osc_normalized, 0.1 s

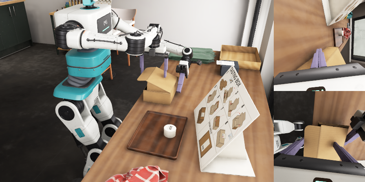R 393 85 110, 0 0 -100, 99 -12 0, 128. L 547 56 30, -11 -78 -61, -8 -61 79, 0. Base. Camera 608 -1210 685, -21 86 -47, 97 23 -1

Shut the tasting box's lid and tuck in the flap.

[-0.002, -0.006, 0.013, 0.013, 0.024, 0.014, -0.81, -0.023, 0.012, 0.000, 0.000, 0.000, 0.028, 0.92, 0.000, 0.000, 0.000]
